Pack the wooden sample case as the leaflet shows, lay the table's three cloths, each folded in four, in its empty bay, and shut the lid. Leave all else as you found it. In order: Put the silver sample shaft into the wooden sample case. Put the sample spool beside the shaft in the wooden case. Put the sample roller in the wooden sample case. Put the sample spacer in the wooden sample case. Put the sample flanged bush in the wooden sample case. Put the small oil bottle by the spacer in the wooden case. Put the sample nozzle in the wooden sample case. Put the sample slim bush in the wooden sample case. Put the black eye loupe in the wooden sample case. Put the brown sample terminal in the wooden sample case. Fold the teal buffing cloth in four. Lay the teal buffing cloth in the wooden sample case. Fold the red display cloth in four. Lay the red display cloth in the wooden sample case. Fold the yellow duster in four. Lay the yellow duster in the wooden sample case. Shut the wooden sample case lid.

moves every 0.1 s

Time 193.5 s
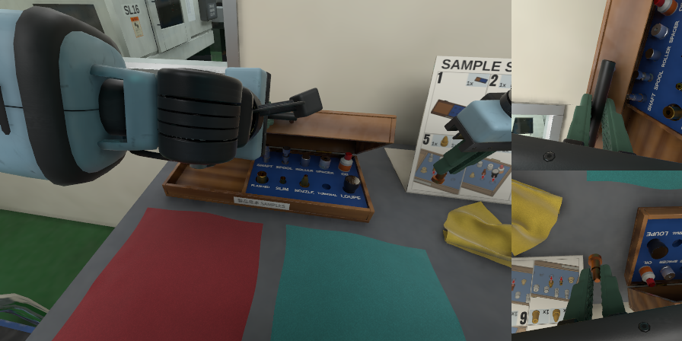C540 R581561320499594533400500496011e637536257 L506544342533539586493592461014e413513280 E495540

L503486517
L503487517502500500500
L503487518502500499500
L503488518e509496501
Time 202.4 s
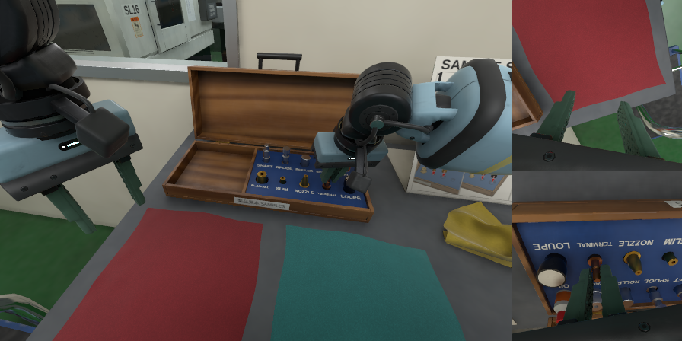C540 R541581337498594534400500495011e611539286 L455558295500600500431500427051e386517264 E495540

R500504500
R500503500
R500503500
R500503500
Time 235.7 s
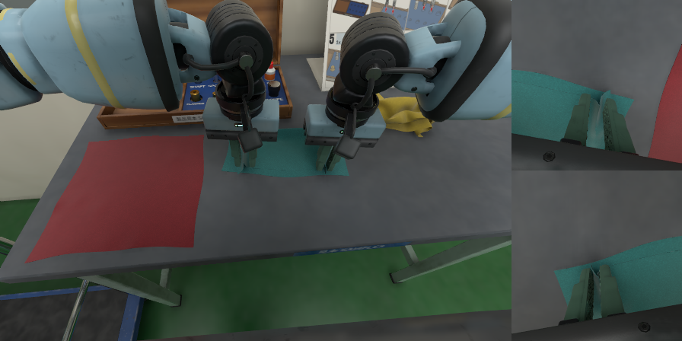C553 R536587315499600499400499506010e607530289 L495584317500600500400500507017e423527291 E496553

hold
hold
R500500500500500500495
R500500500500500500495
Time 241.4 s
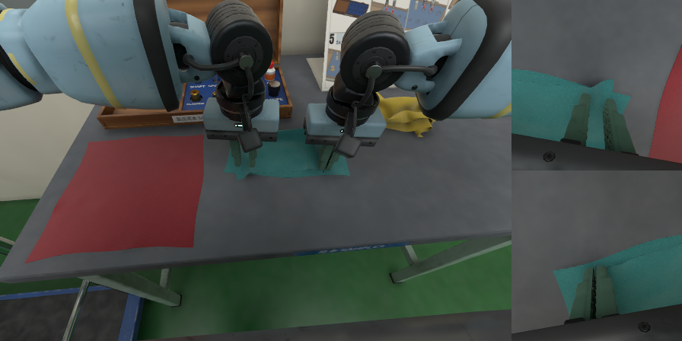C553 R536587315500600499400500506002e607530289 L495584317500600500400500507017e423527291 E496553

R502494500 L500502500
R502493500 L500503500
R503493500 L500503500
R506495500 L500504499
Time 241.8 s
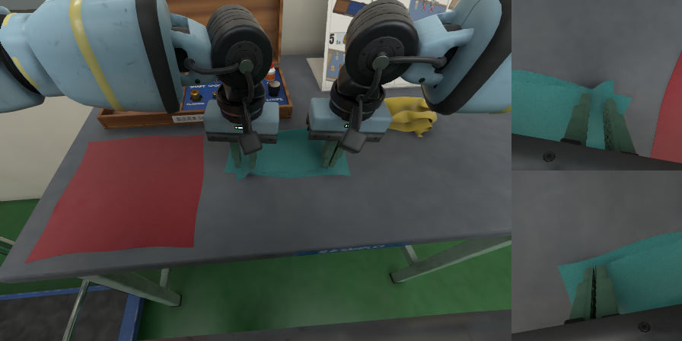C553 R536584315500600500400500506002e608528288 L495585317500600500400500507017e423527291 E496553

R508498500 L500504499
R508500501e506498497 L500504500
R506502501e503498496 L500503500
R502504500 L500503500
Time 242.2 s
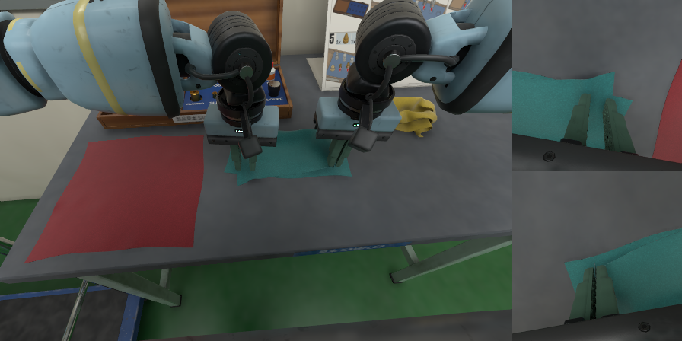C553 R540584315500600500400500506002e610528286 L495587317500600500400500507017e423528291 E496553

R498506500 L500504500
R495507500 L500504500
R494508500 L500504500
R494508499 L500503500
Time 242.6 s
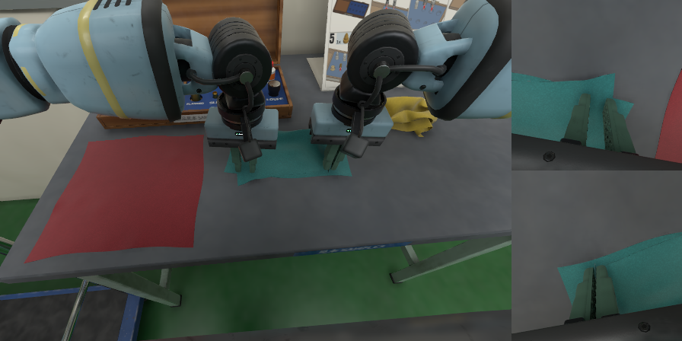C553 R538587315500600500400500507002e609529287 L495589317500600500400500507017e423529291 E496553

R494508499 L500503500
R495507499 L500503500
R496508500
R497507501 L500502501
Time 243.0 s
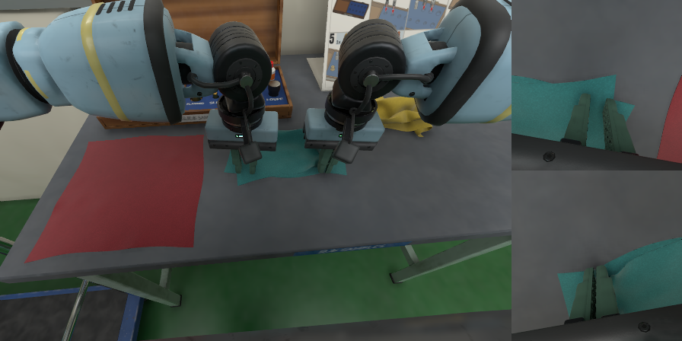C553 R536589315500600500400500507002e607530289 L495590317500600500400500507017e423530292 E496553

hold
R500504500
hold
hold
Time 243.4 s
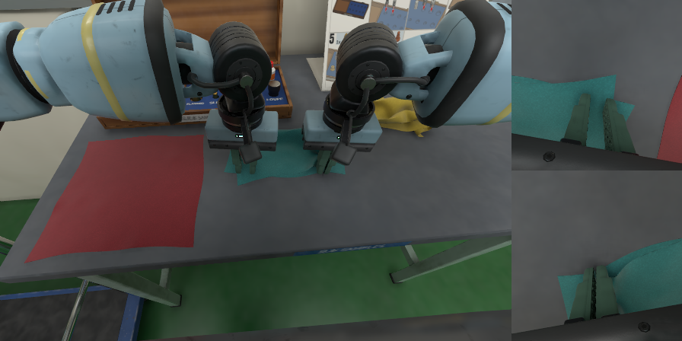C553 R535590315500600500400500507002e607530289 L495590317500600500400500507017e423530292 E496553

R500502500
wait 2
L498502502
L497501504
L494501506
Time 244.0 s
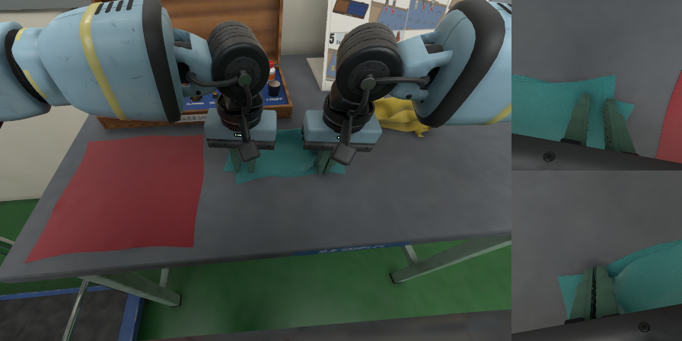C553 R535590315500600501400500507002e607530289 L494590318500600500400500507017e422530292 E496553

L493502507
L492501507
L492501507
L492501508
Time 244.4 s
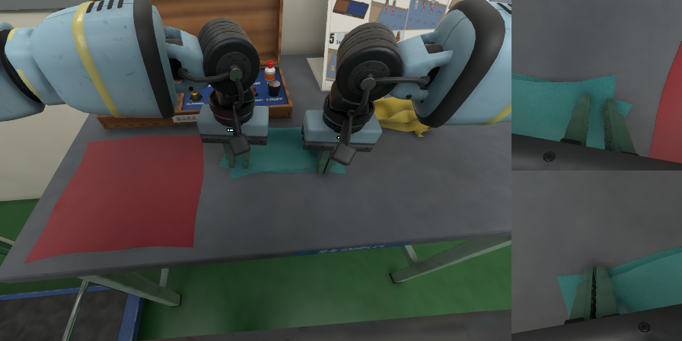C553 R535590315500600501400500507002e607530289 L492590320500600500400500507017e420530291 E496553

L492501508
L493501506
L495501504
L497501503
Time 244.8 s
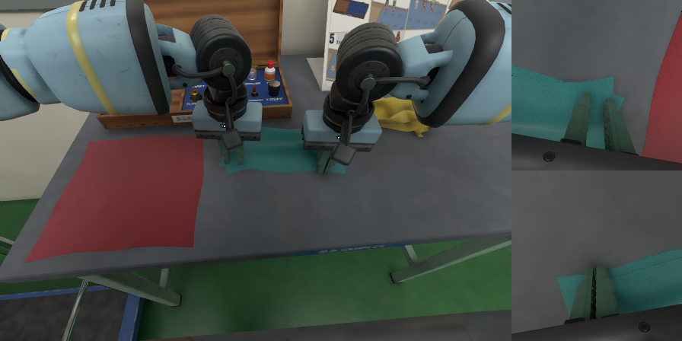C553 R535590315500600501400500507002e607530289 L489590323500600500400500507017e419530291 E496553

hold
hold
hold
R502502500500500500507
R504502500500500500513
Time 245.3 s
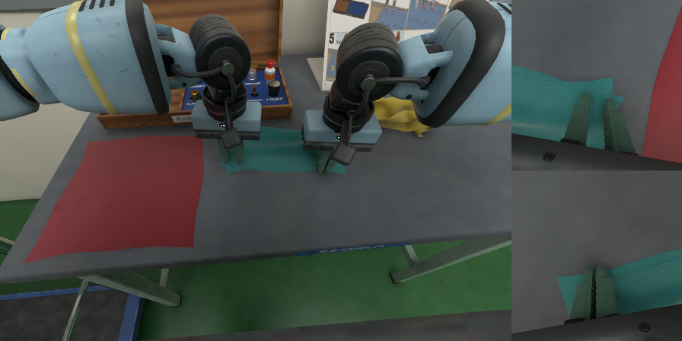C553 R535590315500600501400500506005e607530289 L489590323500600500400500507017e419530291 E496553

R505502499
R505501499499500500507
R505501500
R504501500500500499507
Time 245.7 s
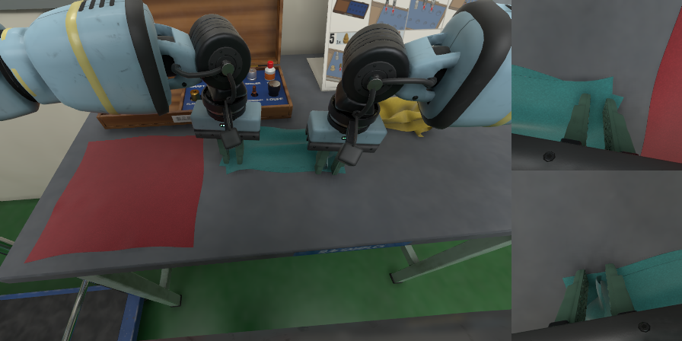C553 R537590315500600500400500506022e609531288 L489590323500600500400500507017e419530291 E496553

R504501500
R504501500500500500506
R505501500
R505501500500500500507
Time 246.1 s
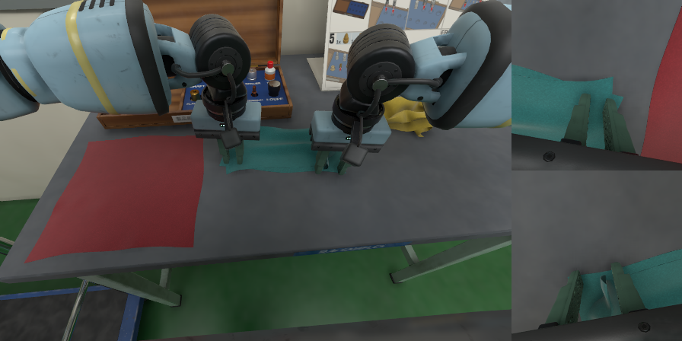C553 R539590315500600501400500506035e610531287 L488590323500600500400500507017e419530291 E496553

R505501500
R504501500
hold
hold
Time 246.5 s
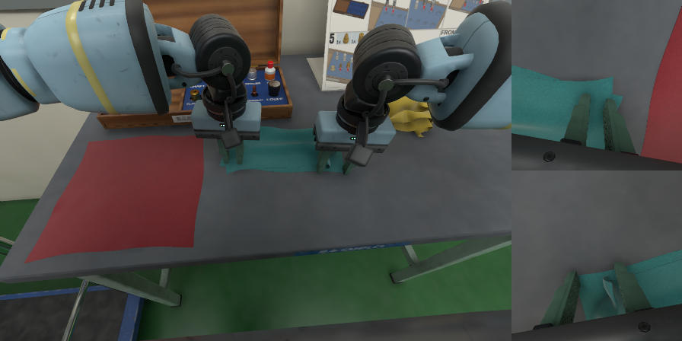C553 R540590315500600501400500506042e611531286 L489590323500600500400500507017e419530291 E496553

hold
R500496500 L500498500
R500490500 L500494500
R500482500 L501487500
R501477500e500486498 L501482500500500500503e502488499
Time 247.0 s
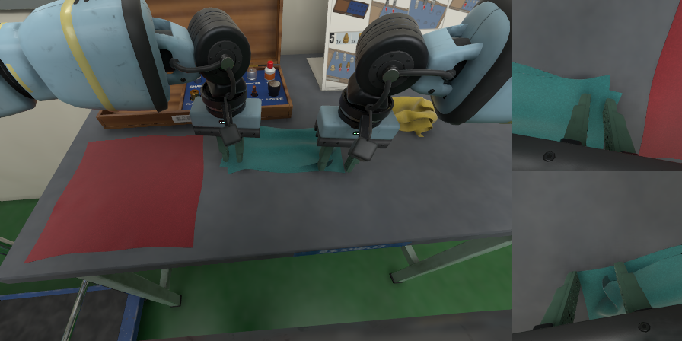C553 R540587314500600500400500506042e611529286 L489588323500600500400500507017e419529291 E496553

R506473499 L502478501e504486499
R513472498 L505476502500500500508
R524477497499499500500 L512476503
R534483496 L518479505500500500508
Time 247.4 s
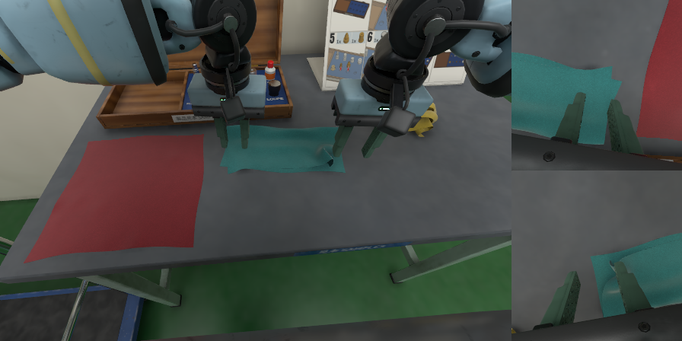C553 R546575314500600500400500506042e616524282 L491577324500600500400500507028e422523290 E496553

R540487495500499500500 L522482507
R541488494500499499503 L525484508500500500507
R540488495e523500475 L526485508500501500500
R537489495499499500500e522499474 L524486507500501500505
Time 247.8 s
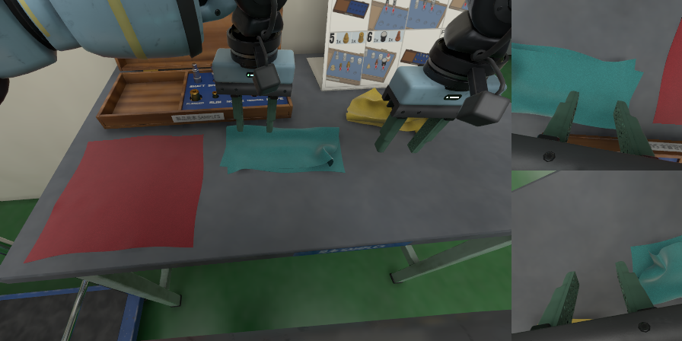C553 R563570311500600500400500504045e627525271 L501570327500600500400500507043e433521291 E496553

R532490496499499500500 L521488506
R526492496 L517490505
R519495497 L512493504
R513497498 L508495503
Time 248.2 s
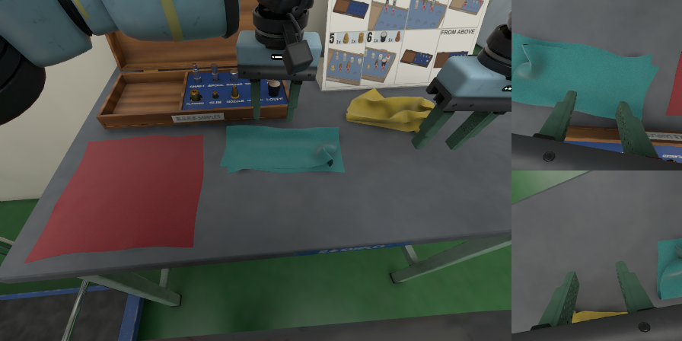C553 R574566309500600500400500503045e633526263 L509565329500600500400500508048e443519291 E496553

R507498500
R502499500500499499500 L501499500500500500503
L500500500
R499500500500500500500
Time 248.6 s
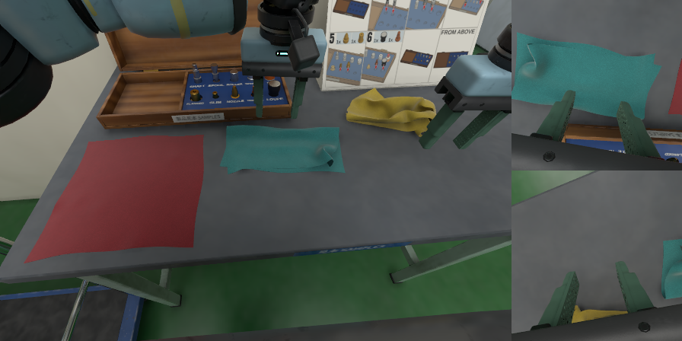C553 R576566309501600500400501502045e634527262 L510564329500600500400500507051e444519291 E496553

hold
hold
L501503501
L501505501
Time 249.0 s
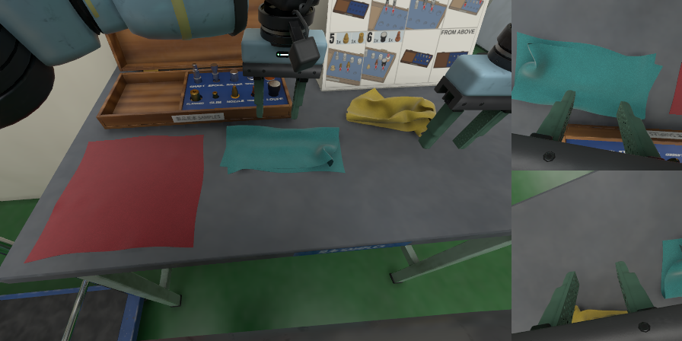C553 R576566309500600500400500503045e634527262 L510565329500600500400500507051e444519291 E496553

L503509502
L504512503
L505516503500499500500
L506518503
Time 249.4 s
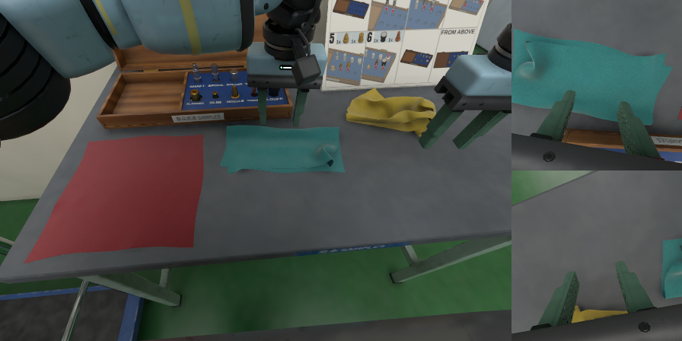C553 R576566309500600500400500503045e634527262 L512571330500600500400500507051e446522291 E496553

L507520504
L507520505501499500500
L507520505
L506521504500499500500
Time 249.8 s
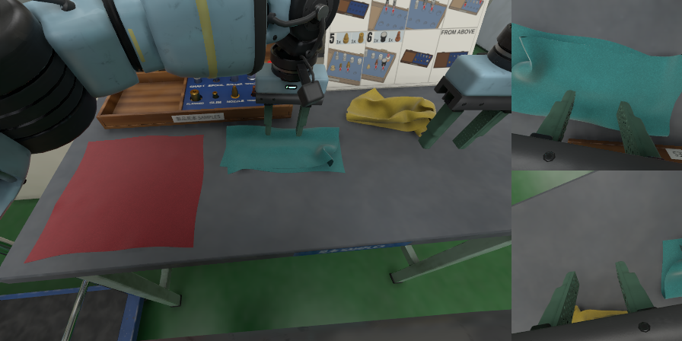C553 R576566309500600500400500503045e634527262 L514578332500600500400500506051e449526292 E496553

L505521503
L503520502
L502517501
L501514500
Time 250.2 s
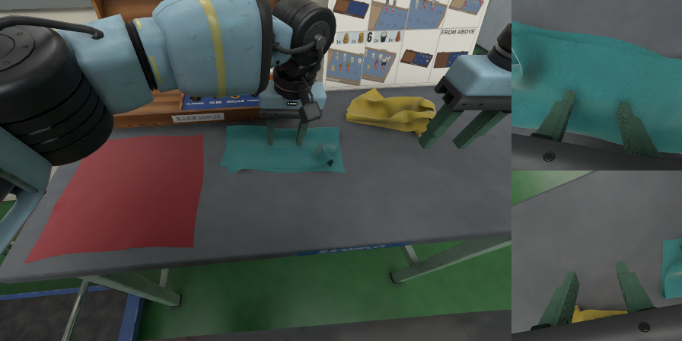C553 R576566309500600500400500503045e634527262 L516587333500600500400500505051e451531292 E496553

L500511499
L500507500
L500503500500500500497
hold
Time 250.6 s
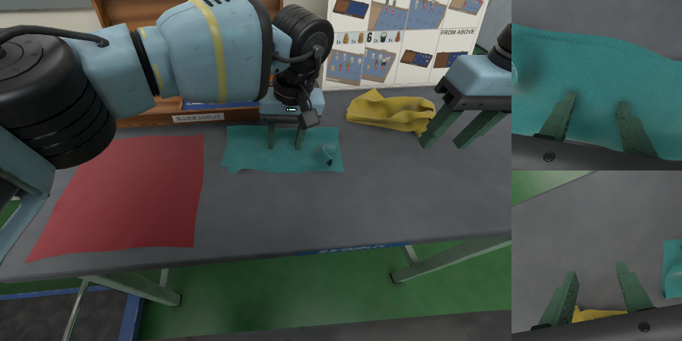C553 R576566309500600500400500503045e634527262 L516590333500600500400500505048e451533293 E496553

hold
hold
hold
L500502500500500500496
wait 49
L500502500500500500494
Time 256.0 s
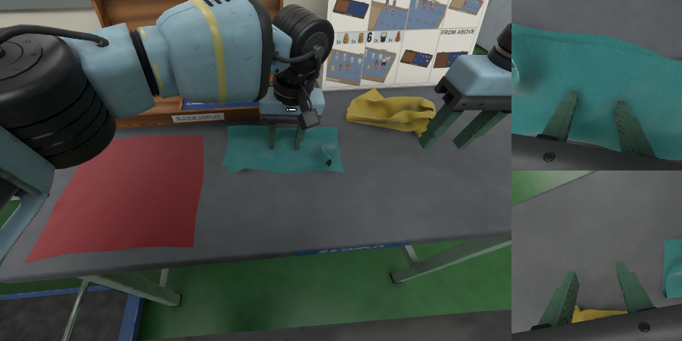C553 R576566309500600500400500503045e634527262 L516590333500600500400500505044e451533293 E496553

hold
hold
L500502500500500500497
hold
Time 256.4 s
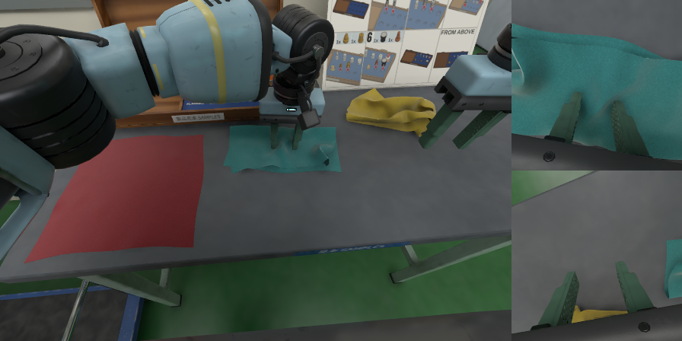C553 R576566309500600500400500503045e634527262 L516590333500600500400500505035e451533293 E496553

hold
L500502500500500500496
hold
L500502500500500500494
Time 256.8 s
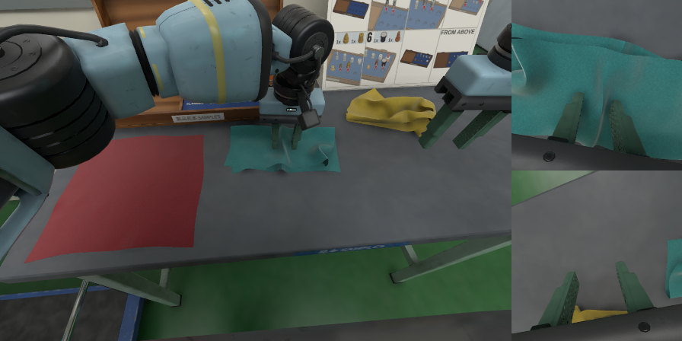C553 R576566309500600500400500503045e634527262 L516590333500600501400500505031e451533293 E496553

hold
L500502500499500500497
hold
hold
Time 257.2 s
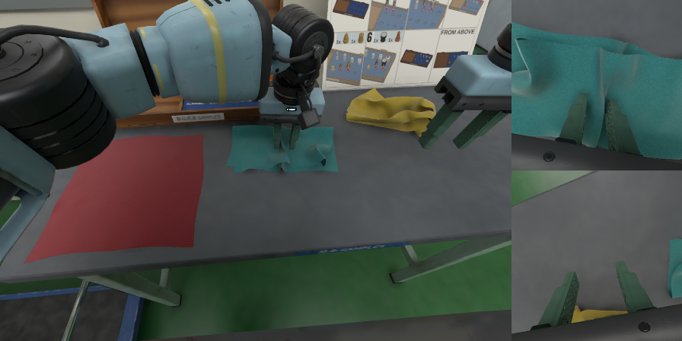C553 R576566309500600500400500503045e634527262 L516590333500600500400500505023e451533293 E496553

hold
L500502500500500500496
hold
hold
hold
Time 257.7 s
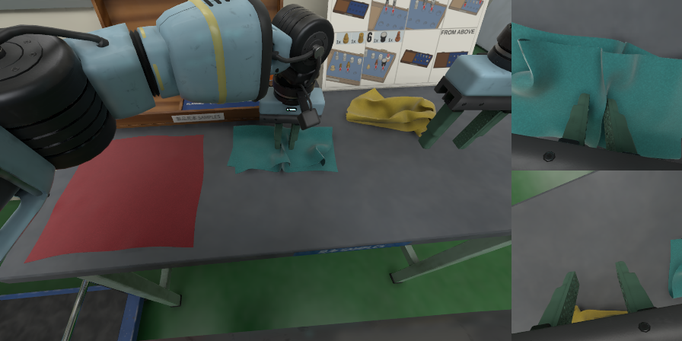C553 R576566309500600500400500503045e634527262 L516590333500600500400500505019e451533293 E496553

L500502500500500500494
hold
hold
hold
L499503500500500500495
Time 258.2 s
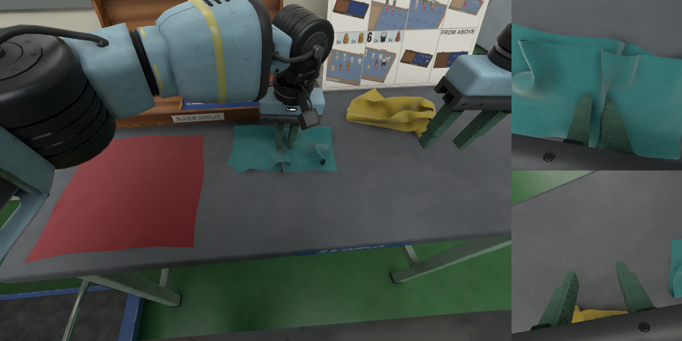C553 R576566309500600500400500503045e634527262 L516590333500600500400500505014e451533293 E496553

hold
hold
hold
L499503500499500501494
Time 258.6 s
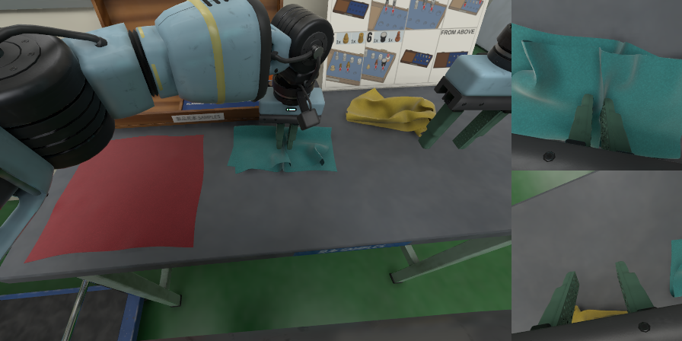C553 R576566309500600500400500503045e634527262 L516590333501600501400501505011e451533293 E496553

L499503500499500501494
hold
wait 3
L500500500
L500496500
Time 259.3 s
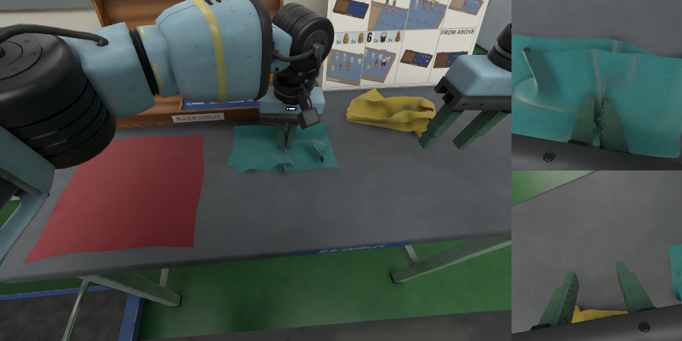C553 R576566309500600500400500503045e634527262 L516589333500600500400500505008e451532292 E496553

L500490499
L500483499
L500476499e500483497
L500473498
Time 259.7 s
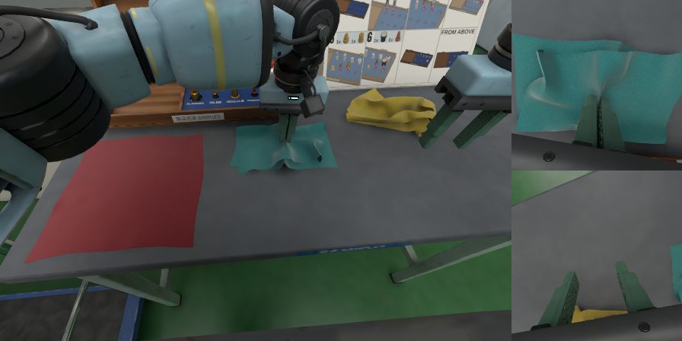C553 R576566309500600500400500503045e634526262 L516582333500600500400500505003e451528292 E496553

L499470498
L498470498
L496470497500498500500
L494472495500495500500
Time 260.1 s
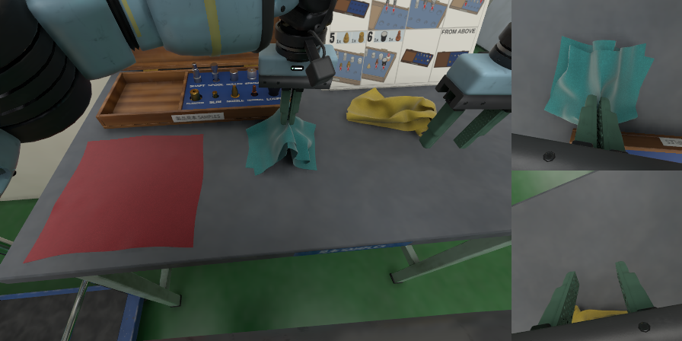C553 R576565309500600500400500503045e634526262 L515569332500600500400500504003e451521290 E496553

L491473494500492500500
L488474494500490500500
L487475494500489500500
L487477493500489500500
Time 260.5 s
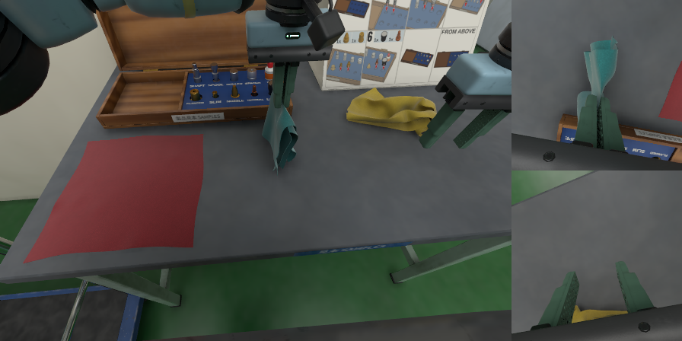C553 R576565309500600500400500503045e634526262 L511559329500600500400500492003e446515289 E496553

L489481494500490501500
L491485495499492501500
L494489496499495500500
L496492498500497500500
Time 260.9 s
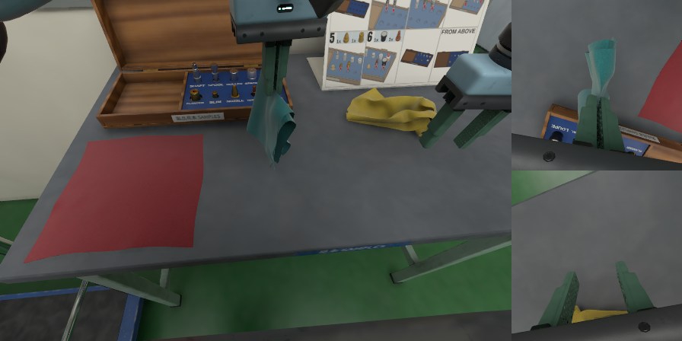C553 R576565309500600500400500503045e634526262 L507551327500600500402500478003e442511288 E496553

L497496499500498500500
L499499500
hold
hold
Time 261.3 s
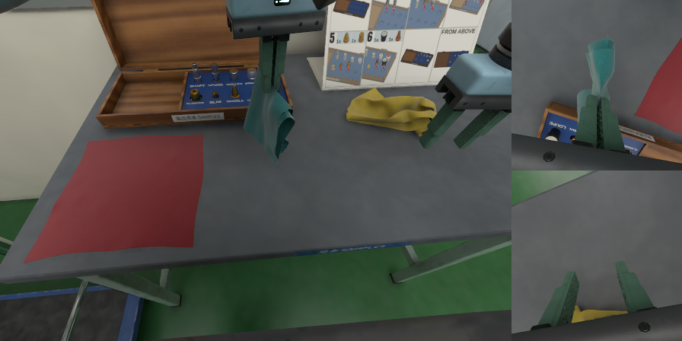C553 R576565309500600500400500503045e634526262 L506550326500600500403500477003e442510288 E496553

hold
hold
hold
hold
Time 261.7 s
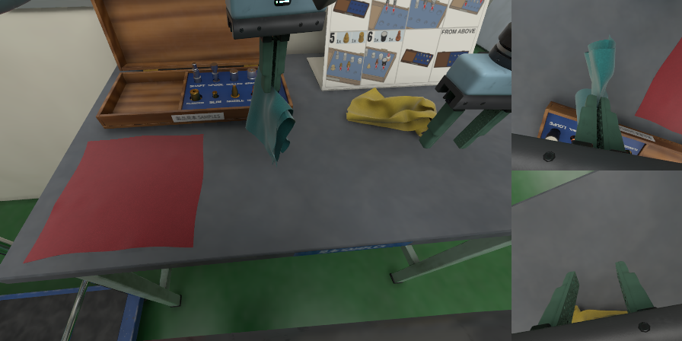C553 R576565309500600500400500503045e634526262 L506550326500600500403500477003e442510288 E496553

hold
hold
hold
hold
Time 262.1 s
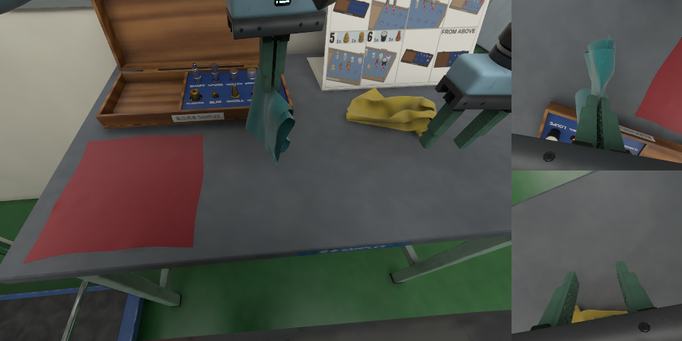C553 R576565309500600500400500503045e634526262 L506550326500600500403500477003e442510288 E496553

hold
L497500500500498500500
L494499500501497500500
L489498500501494499500
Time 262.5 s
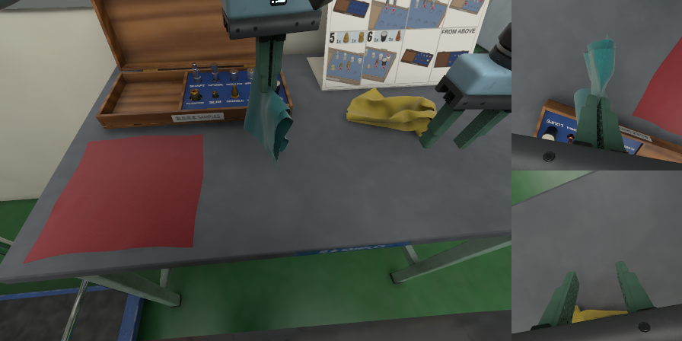C553 R576565309500600500400500503045e634526262 L504550326500600501404500474003e440510288 E496553

L485498500501492499500
L480498500501490499500
L477498500501488499500
L475497500501486498500
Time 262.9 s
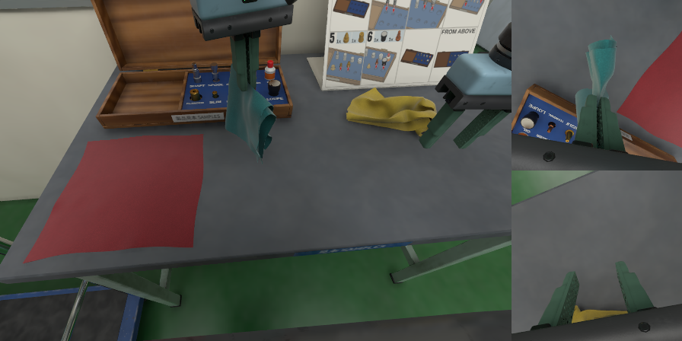C553 R576565309500600500400500503045e634526262 L496549326502600503409502458003e431509287 E496553

L474497500501486498500
L474496500501486498500e473495493
L474497501501486499500e475494492
L474497501501486499500
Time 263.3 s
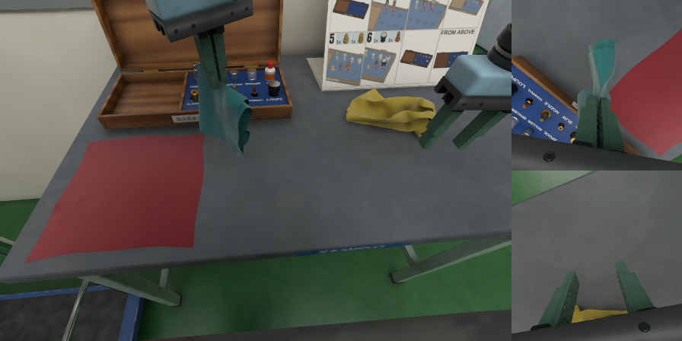C553 R576566309500600500400500503045e634527262 L484548327503600505420506440003e420508285 E496553

L473497501501486498500
L473497500501486498500
L474497500501486499500
L474497500501486499500
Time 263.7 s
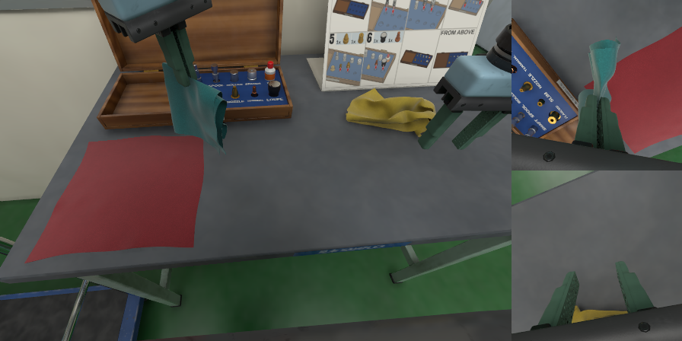C553 R576566309500600500400500503045e634527262 L473547327505600508434509425003e409508281 E496553

L474496501502486499500
L474497503502486499500
L475497505501486498500
L476498508501486498500
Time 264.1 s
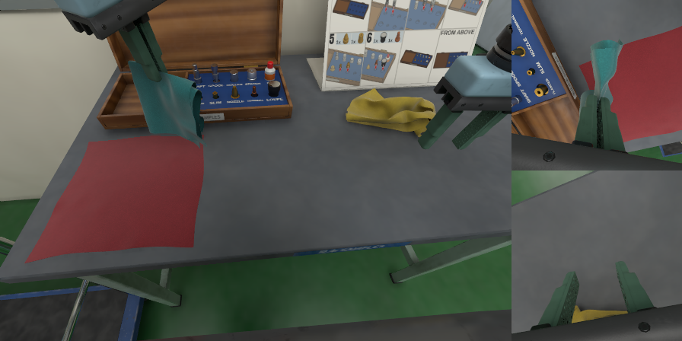C553 R576566309500600500400500503045e634527262 L462545329506599511452512413003e401508277 E496553

L476498512502486499500e489498492
L477498516503487499500
L479498520504489499500
L480499524505490499500
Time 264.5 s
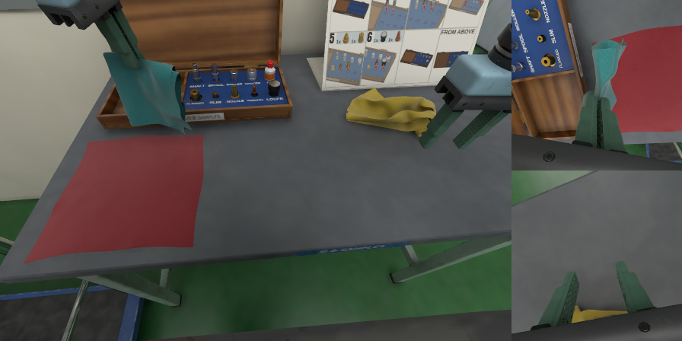C553 R576566309500600500400500503045e634527262 L452544336505599517468517407003e397508275 E496553

L481500528506491499500
L482500532506491499500
L483500534506491500500
L483500536506491500500
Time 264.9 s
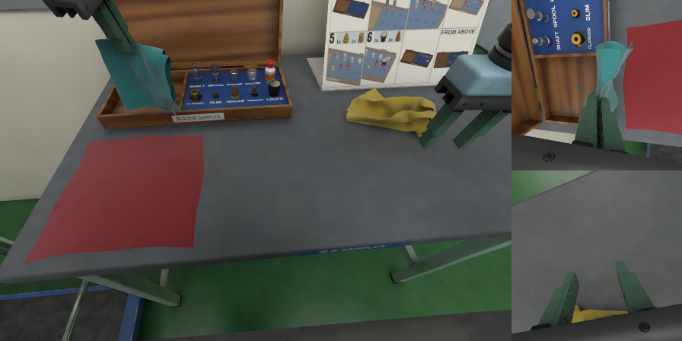C553 R576566309500600500400500503045e634527262 L446544348504597524480524405003e398510276 E496553

L483500537506490500500
L484500537506490499500
L484500537506491499500
L484500536506491499500e517501509
